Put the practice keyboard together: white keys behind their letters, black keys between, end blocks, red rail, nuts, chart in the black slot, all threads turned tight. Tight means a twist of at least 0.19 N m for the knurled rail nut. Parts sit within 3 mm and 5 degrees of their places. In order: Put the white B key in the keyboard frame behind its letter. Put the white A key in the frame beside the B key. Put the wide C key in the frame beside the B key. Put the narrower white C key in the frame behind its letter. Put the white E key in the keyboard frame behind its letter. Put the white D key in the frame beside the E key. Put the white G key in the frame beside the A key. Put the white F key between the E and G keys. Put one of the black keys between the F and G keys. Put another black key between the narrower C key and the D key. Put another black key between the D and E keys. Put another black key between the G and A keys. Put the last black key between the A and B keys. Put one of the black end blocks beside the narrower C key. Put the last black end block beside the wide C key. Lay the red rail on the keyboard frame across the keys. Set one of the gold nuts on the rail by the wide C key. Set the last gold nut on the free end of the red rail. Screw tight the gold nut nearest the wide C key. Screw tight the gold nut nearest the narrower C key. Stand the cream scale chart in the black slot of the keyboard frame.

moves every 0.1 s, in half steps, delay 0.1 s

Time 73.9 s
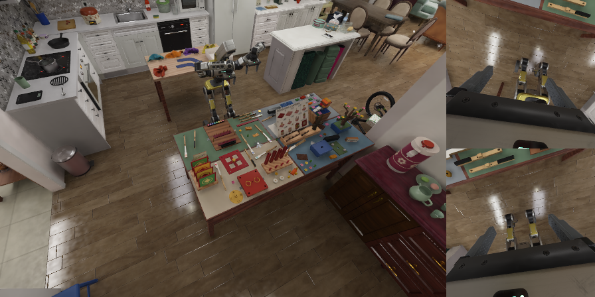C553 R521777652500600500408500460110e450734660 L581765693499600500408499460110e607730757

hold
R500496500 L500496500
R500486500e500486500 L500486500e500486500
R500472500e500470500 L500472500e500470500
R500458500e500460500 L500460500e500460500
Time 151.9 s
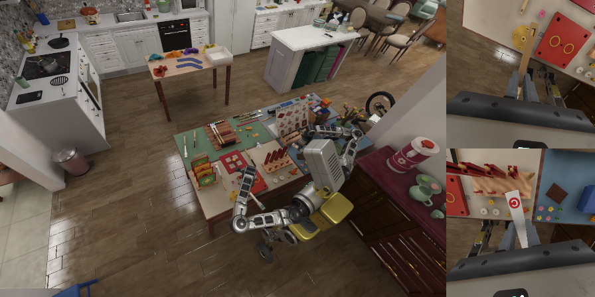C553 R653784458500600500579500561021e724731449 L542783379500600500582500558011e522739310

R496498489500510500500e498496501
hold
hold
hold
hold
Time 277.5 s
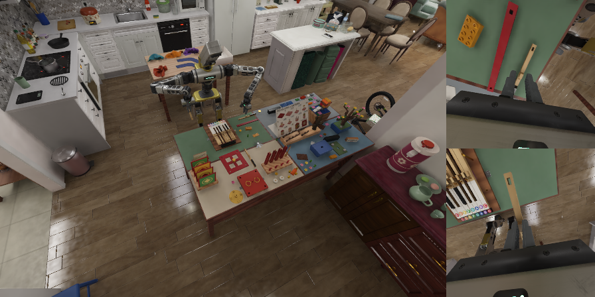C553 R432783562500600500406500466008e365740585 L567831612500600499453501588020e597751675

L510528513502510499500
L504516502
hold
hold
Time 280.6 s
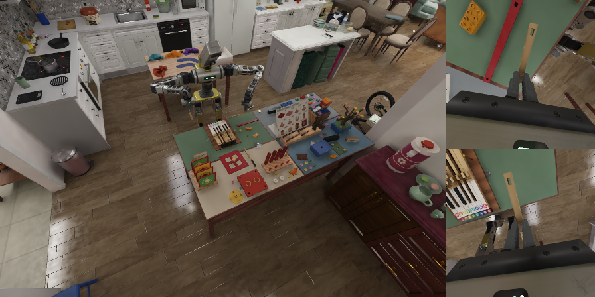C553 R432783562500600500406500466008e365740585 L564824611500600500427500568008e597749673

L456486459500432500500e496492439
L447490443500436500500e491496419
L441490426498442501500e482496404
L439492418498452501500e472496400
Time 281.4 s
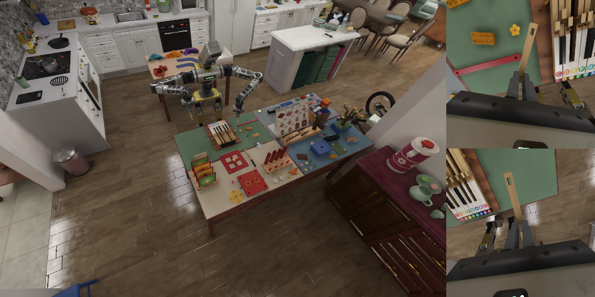C553 R432783562500600500406500466008e365740585 L540820580500600500400500499008e585747634

L441494414500468500500
L441492414498466501500
L441496417498466501500
L443506420497470499500
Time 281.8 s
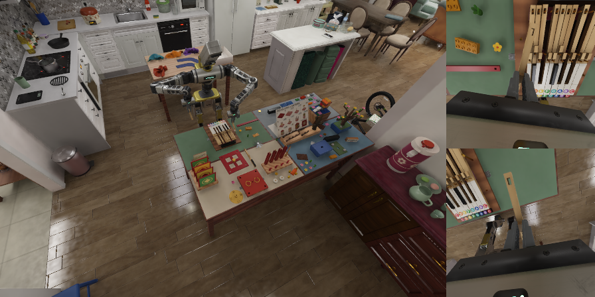C553 R432783562500600500406500466008e365740585 L527818561500600500403500474008e570749617

L450518428499474498500e423510446
L466538448500480500500
L481552469498488501500
L495550487
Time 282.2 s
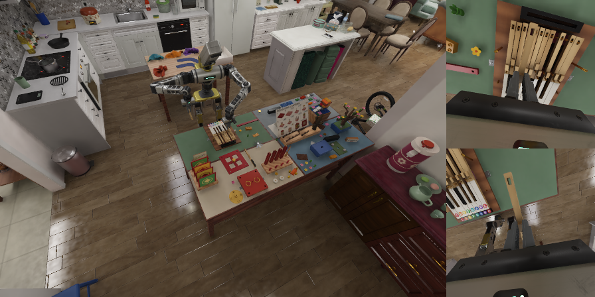C553 R432784562500600500406500466008e365740585 L518826550499600501409500459008e557754608

L501534497
L500516500
L501506502
hold
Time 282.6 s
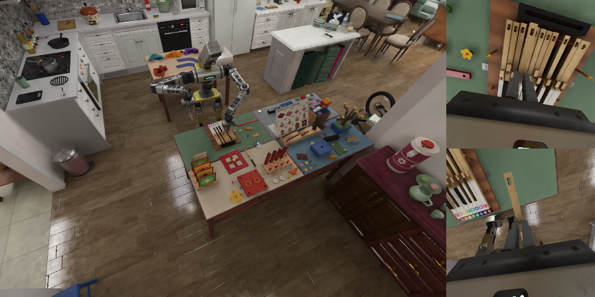C553 R432783562500600500406500466008e365740585 L518831549499600500409499459008e556756608

hold
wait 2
L502502499
L502506499
L500510500
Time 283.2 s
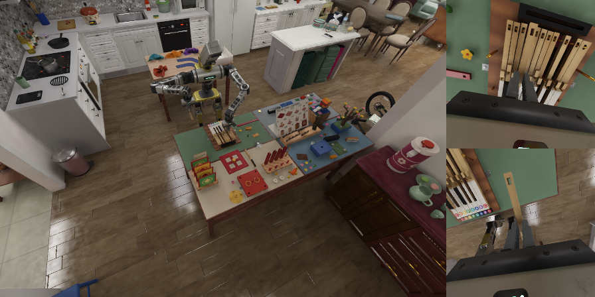C553 R432783562500600500406500466008e365740585 L518831549499600500409500459008e556757608

L500510500
L500510500
L500510500
L500510500
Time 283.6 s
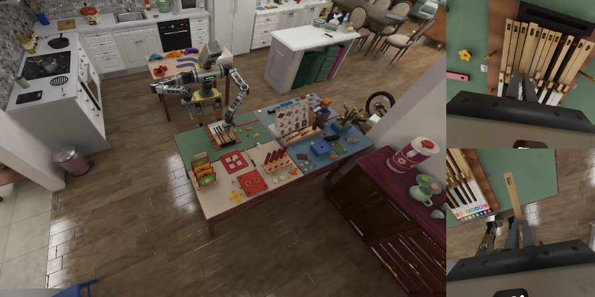C553 R432783562500600500406500466008e365740585 L518834549499600500409499459008e555758608

L500510500
L500510500
L500510500
L502510499
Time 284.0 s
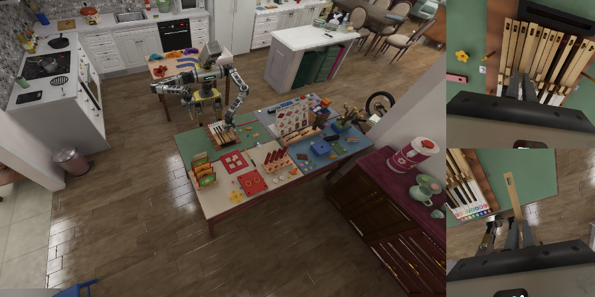C553 R432783562500600500406500466008e365740585 L518836549499600500409499459008e555760608

L502510499
L500510500
L500510500
L500510500
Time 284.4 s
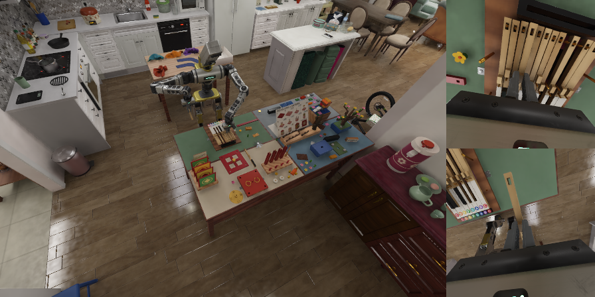C553 R432783562500600500406500466008e365740585 L518838549499600500409499459008e554761608

L500510500
L500510500
L500508500
hold
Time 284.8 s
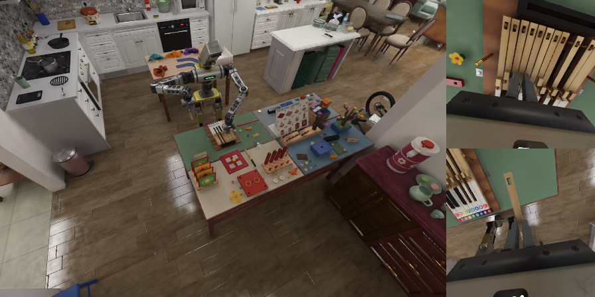C553 R432783562500600500406500466008e365740585 L518840549499600500409499459008e554762608

L500502500499500498510
L500500500499500498507
hold
hold
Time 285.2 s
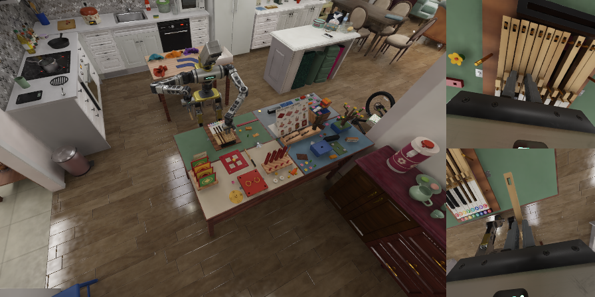C553 R432783562500600500406500466008e365740585 L518841549500600500409500459015e554762608

hold
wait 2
L500488500
L501472502
L504446502e514464501
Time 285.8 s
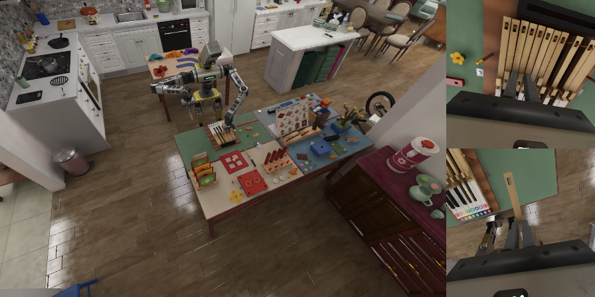C553 R432783562500600500406500466008e365740585 L518838549500600499409500459015e555761608

L509426507500504500500
L530424522502510499500
L549436538501516497500
L568458550498524497500
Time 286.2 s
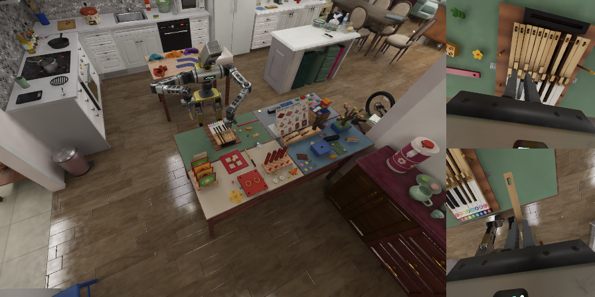C553 R432784562500600500406500466008e364740585 L525822554501600499406501466015e564751612

L580478559500528496500e577476559
Re500498500 L586488562502530496500e572478566
L586490562501530495500e566480570
L585490563500528496500
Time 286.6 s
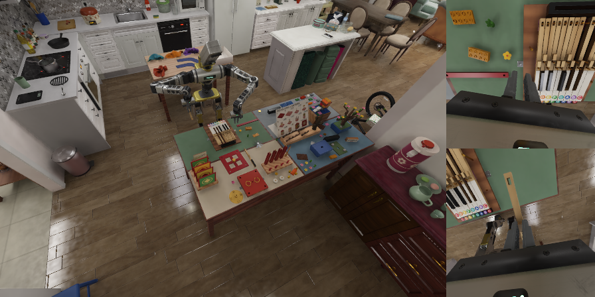C553 R432784562500600500406500466008e364740585 L543818567504600498401504487015e580746627

L585488563501528495500
L586490565501530495500
L585490563501530495500
L585490563501528495500
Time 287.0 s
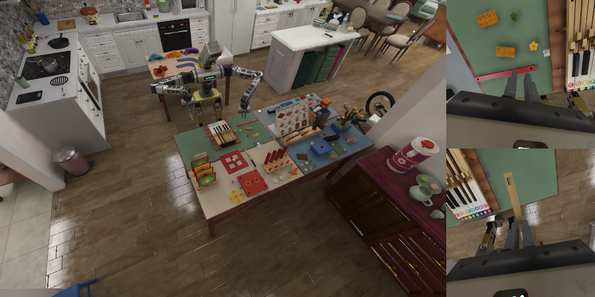C553 R432783562500600500406500466008e365740585 L562816581507600496401508510015e591745646

L586490562501528495500e528496586
L585490563503530493500e522492587
L585488563503530493500
L586488562503530493500
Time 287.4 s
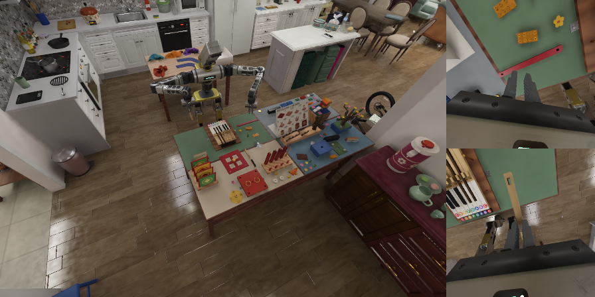C553 R432784562500600500406500466008e365740585 L580813595511599495406512532015e596744666

L584490562501528495500
L576492557501526495500
L567492549504524495500
L546494533502516496500
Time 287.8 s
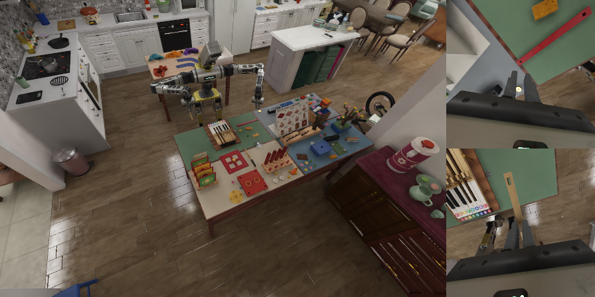C553 R432783562500600500406500466008e365740585 L597811608513599494415514550015e596747682

L528496520501510497500
L512498509
L504500502
hold
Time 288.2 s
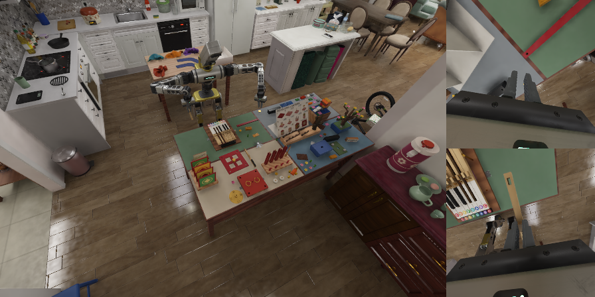C553 R432783562500600500406500466008e365740585 L601811610514599494417515554015e596747686

hold
B500500497
B500500490
B500500479
B500500467
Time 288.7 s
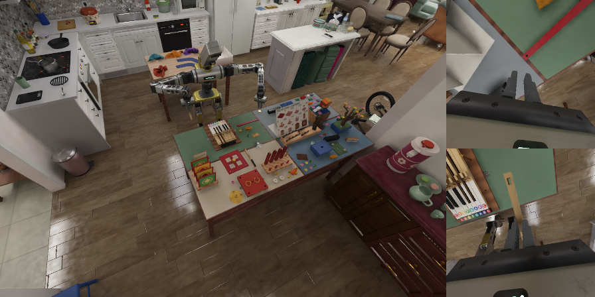C553 R429783563500600500405500468008e362740588 L599811606514599494419515556015e596747681

R498500501 L499500498 B500500457
B500500448
R498500501 L499500498 B500500440
B500500433
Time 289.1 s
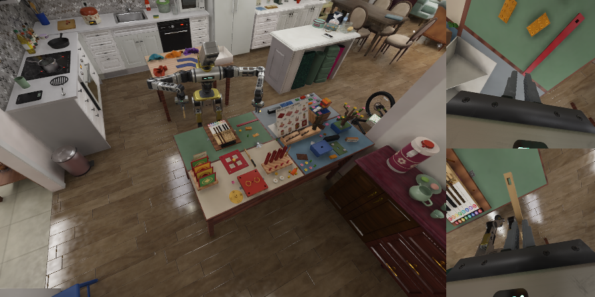C553 R413783570500600500401500484008e351740605 L588811586513599492428515568015e597747661

B500500428
B500500425
B500500423
R498500501 B500500423
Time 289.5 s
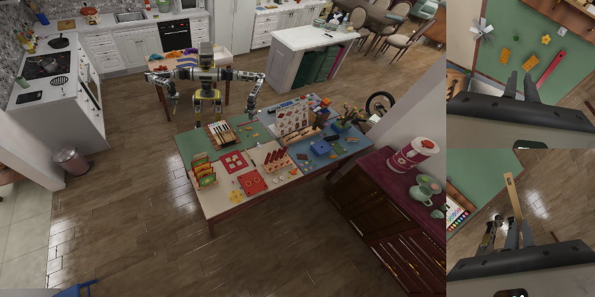C553 R392784585500600500400500506008e340740633 L566811560511599489446515583015e592747631

B500500424
B500500427
B500500432
B500500439
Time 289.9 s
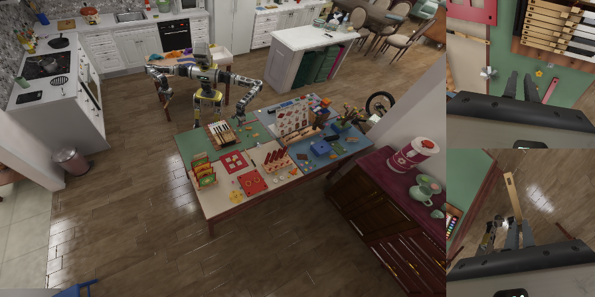C553 R375784603500600500404500528008e335740662 L540811541508599487465515593015e581747604

B500500447
R502500499 B500500456
B500500466
R501498497 B500500476
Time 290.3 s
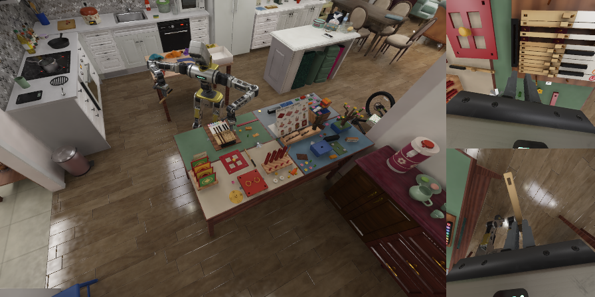C553 R368784616500600500409500542008e336740680 L522811531506599486479515597015e571747588

L503500501 B500500488
R501500497
R502500499
hold
